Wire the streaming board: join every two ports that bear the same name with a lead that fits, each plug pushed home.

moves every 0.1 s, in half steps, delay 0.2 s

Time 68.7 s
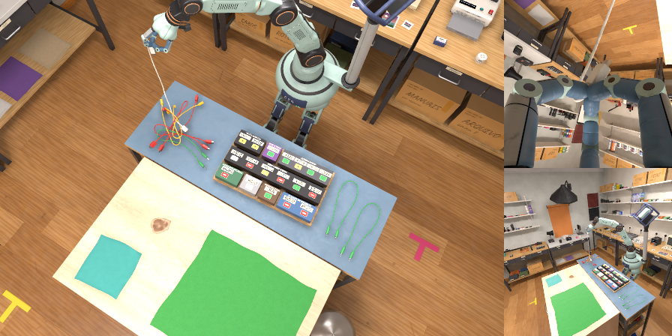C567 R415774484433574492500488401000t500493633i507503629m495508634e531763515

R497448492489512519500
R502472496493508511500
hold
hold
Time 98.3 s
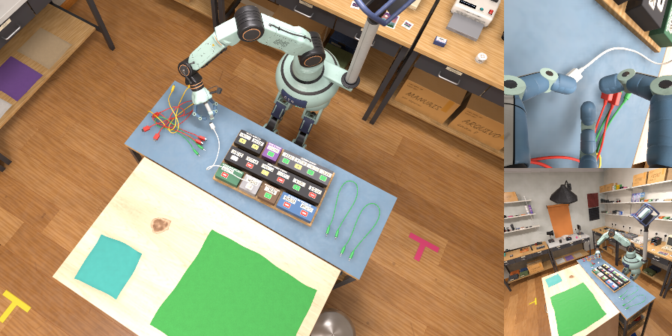C567 R458888474532575442442466426028t500478632i519511633m481511633e503784516

hold
R498494501498500504500t500501500i498499499m502499499
R500480503495502514500t500504498i494496496m506496496
R501472504496506524500t500501500i498499499m502499499
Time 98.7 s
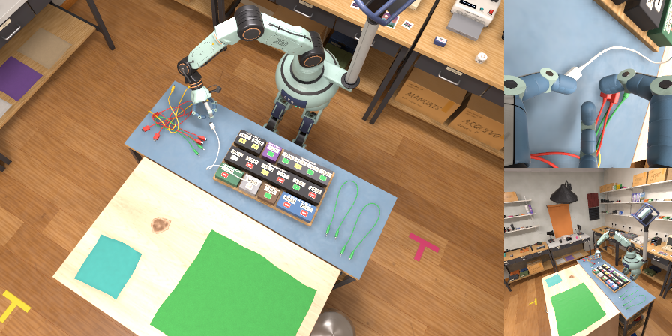C567 R458887474532575441442466426028t500478632i519511633m481511633e503784516

R503474500495506532500t500505498i494496497m506496497
R505480496497504535500t500500501i500500501m500500501
R505486496501504537500i502501502m498501502
R506488495502502539500t500498502
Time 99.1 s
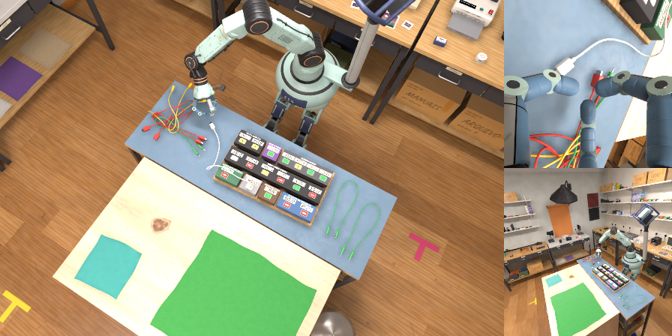C567 R458883474515577438448453429017t500482631i514508630m486508630e510777517

R506490495507500538500
R505490493510498538500
R505492491513496536500i501501500
R505494491514496535500
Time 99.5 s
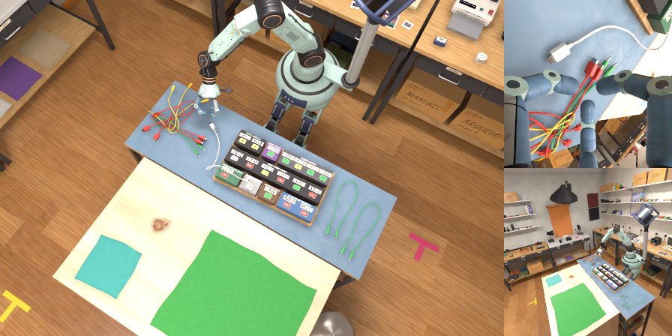C567 R458880474492580440462442428022t500480633i516509632m483510632e521769517

R505496491517494535500
R507498492520494532500
R507498492523492530500
R505498491525490529500
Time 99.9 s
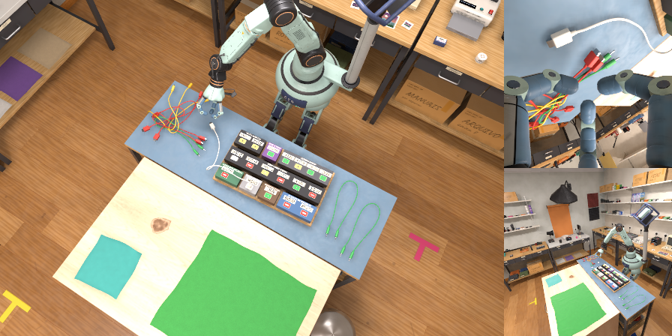C567 R459879472473582449480443420023t500480633i517510632m483510632e530764515

R504500489525490526500
R507502489527490525500
R507502489527490522500
R505500491526490517500
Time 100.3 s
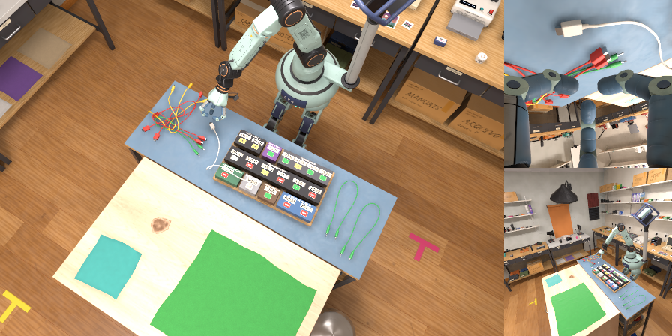C567 R460879470459583462497457410024t500480633i517510632m483510632e537761513

R503502495519494511500
R501502494513496507500
R499500496511498507500
R500500497509498505500
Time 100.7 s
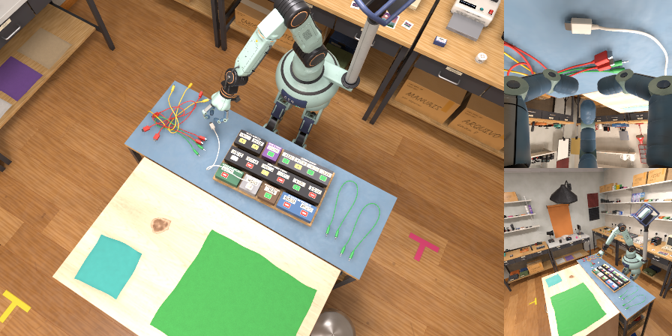C567 R460879469452583473506472404024t500480633i517510632m483510632e540761511

R503502498510496503500
R502502496512496503500
R502502493521494504500
R503504490531492507500
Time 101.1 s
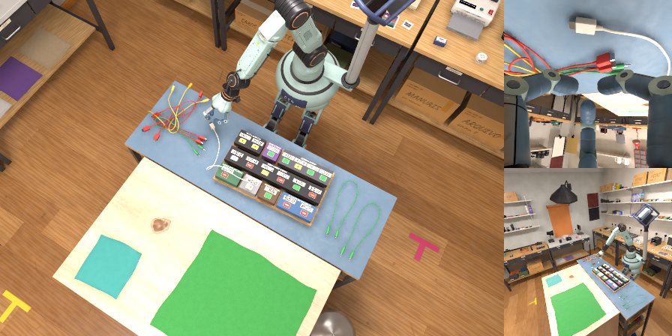C567 R461880469449583478510480403024t500480633i517510632m483510632e540761509

R506508488535490506500
R504506489537490504500
R503508490537490502500
R504508489537492499500
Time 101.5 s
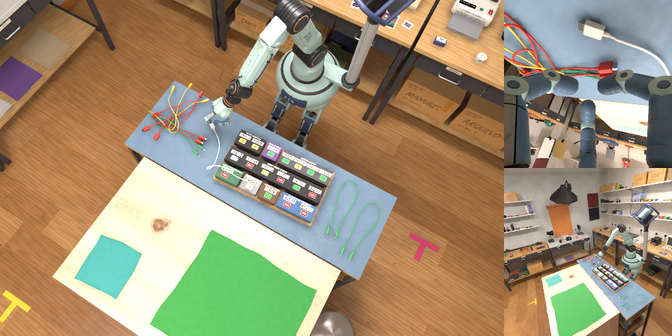C567 R461881467447584493516502401024t500480633i517510632m483510632e540762506

R504510489536494494500
R503512490537494492500
R500514490536496487500
R503516490535496483500
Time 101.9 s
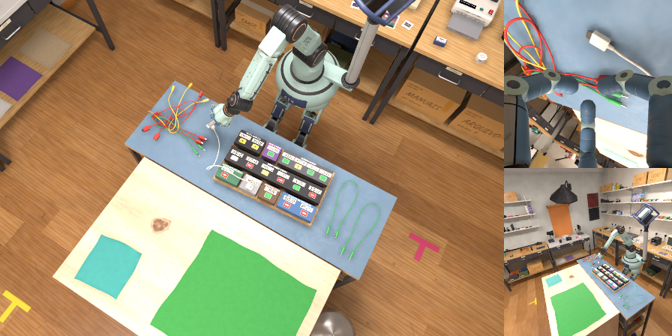C567 R462882466449585514522529407024t500480633i517510632m483510632e538766499

R503518490532498480500
R501520492530500477500
R499524496527500473500
R498528497525502473500
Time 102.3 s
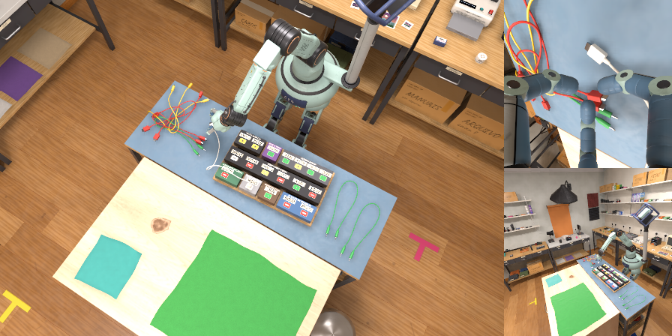C567 R463886464460585534530547417024t500480633i517510632m483510632e533773490

R496526501518502481500
R497524502510502490500
R500514503503502495500
hold
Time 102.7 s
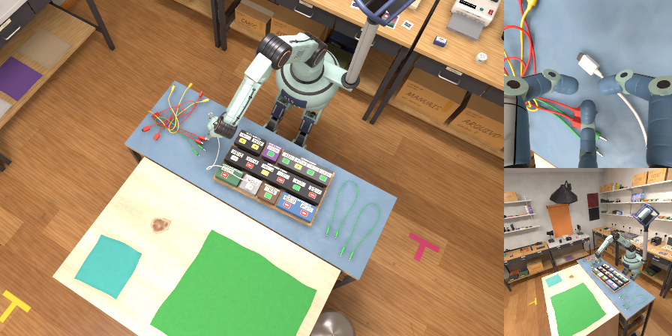C567 R463891464473584547537554425024t500480633i517510632m483510632e525783483

R498500501
hold
R498502501
R497516510501500502500
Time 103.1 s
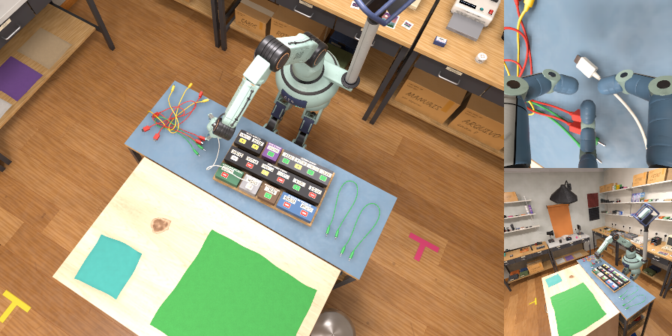C567 R463892464476584549538554425024t500480633i517510632m483510632e524785482

R495532519505500503500
R492542519
R493544513504500502500
R496534508
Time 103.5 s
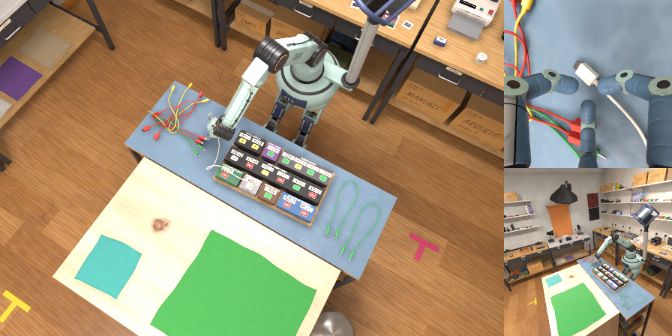C567 R462896467475583550537556426024t500480633i517510632m483510632e523787481

R498520504
R500510503t500505500i496498500m503499501
hold
Rt500505500i496499501m504500501
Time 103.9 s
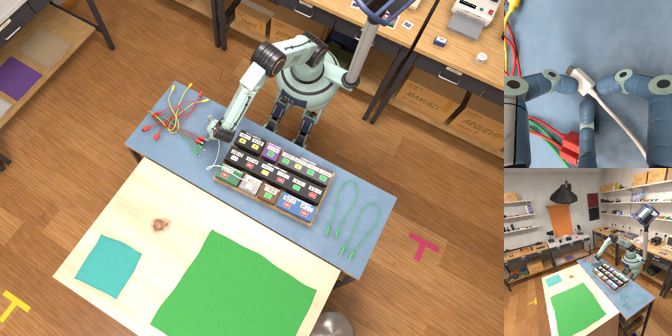C567 R461902468474582551537557427022t500480633i517509632m483508631e520790479

Rt500504500i496499501m505500501
Rt500504500i495499501m505500501
Rt500499500i495499500m505500500
Ri499501500m503500500
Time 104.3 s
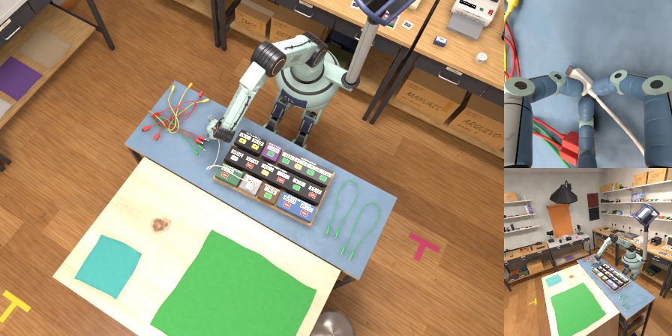C567 R461902468474582551537557427014t500485633i514506632m486506632e520790479

Rt500503498i494498496m506499496
R500506503
R500498503t500504498m505500497
R498490501
R498478501t500502499m503499498
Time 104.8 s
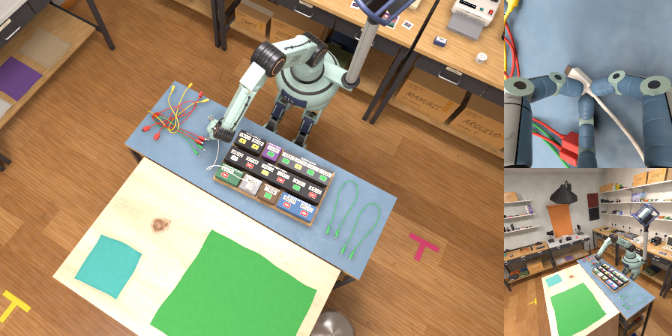C567 R461903468474582551537557427010t500486632i513505632m489504632e520791479

R500472500t500502500i496499498m504498498
R500466500t500502499i495498497m505498497
R500464500t500503499i494498497m506498497
R500474500t500503499m507497497
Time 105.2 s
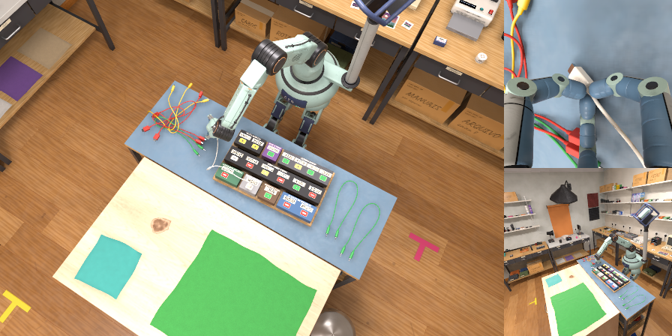C567 R461899469474582551537558427005t500489631i510504631m491504631e521788481

R500490500t500503499i493497496m507497496
Rt500503499i491497495m508496495
Rt500504498i490496494m509496494
R500496500498500501500t500504498i490496493m510496493
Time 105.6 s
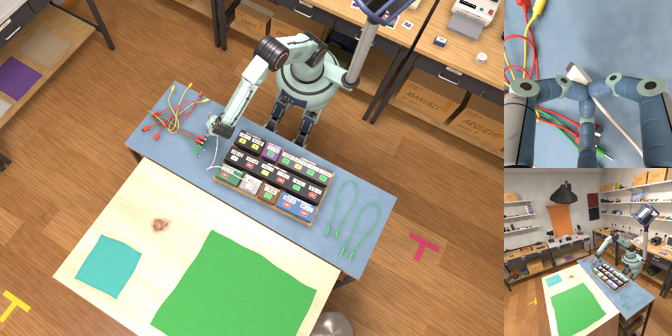C567 R461893469474582552537558427002t500492630i510504632m492504631e523786482

R503470495491502507500t500504498i489496493
R507440489483502514500m511495493
R513432485475502517500t500504498
R515440480469502519500t500505498m511495492
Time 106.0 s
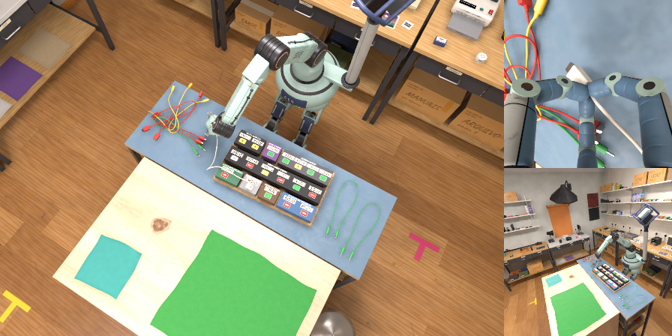C567 R461891468473583549535556425001t500493630i509503632m491503632e524783484

R517454476466502519500
R517460474467502516500t500505497i488495491
R517464474465504514500
R517468474465504514500
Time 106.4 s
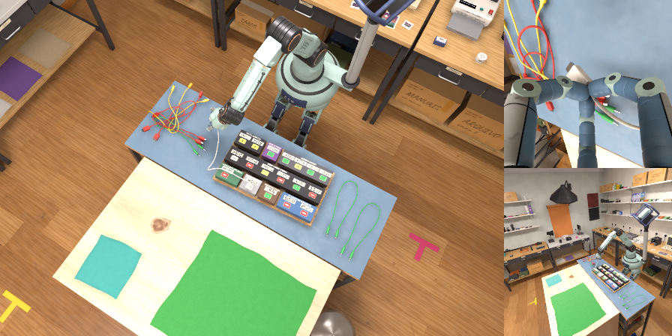C567 R464878464461587531527543414001t500493630i509504633m492503633e535771493

R519472472466504512500
R519474470463504508500
R521476468462504507500
R521480468462504504500t500505497m512494491
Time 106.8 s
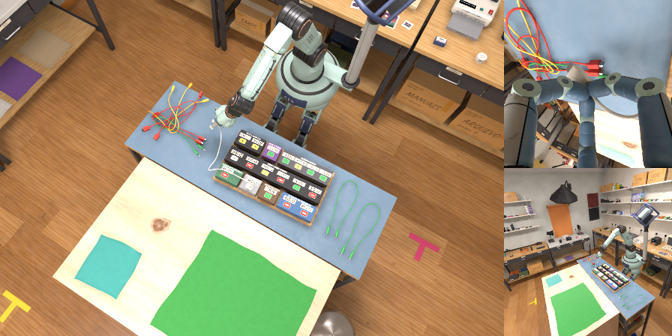C567 R468871457453588510521522405001t500493630i509504633m492503633e543763501

R521482468463506501500
R519484470462506500500t500506496i487494490
R521488468462506497500m513494490
R521492468463504496500t500507496i486494489m514493489
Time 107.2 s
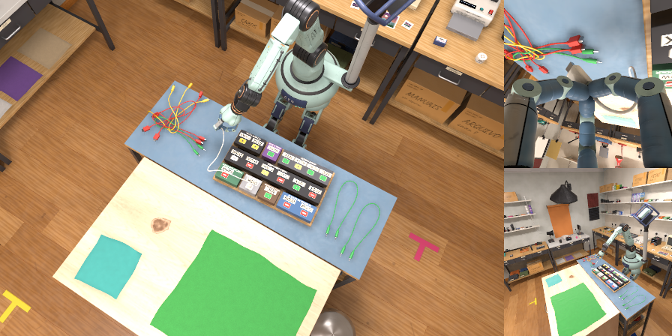C567 R472867450449585488517496401001t500493630i509504633m492503633e549759507

R520494467464504493500t500507495i485493488m515493488
R520496467464506490500t500508495
R521500466463506488500
R521504466465506487500
